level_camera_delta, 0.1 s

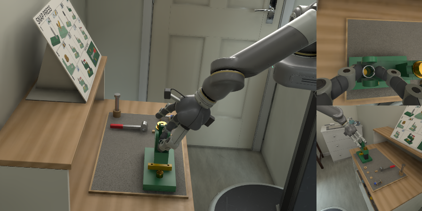R 65 620 978, -52 84 14, 9 -11 99, 19, tips 0 -23 176, 30 104 171, 0 19 178, -30 104 172. Camera 1546, 3 46 89, 100 -7 0

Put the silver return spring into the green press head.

R500505500500500500485t500505499i500500500m500493498r500500500
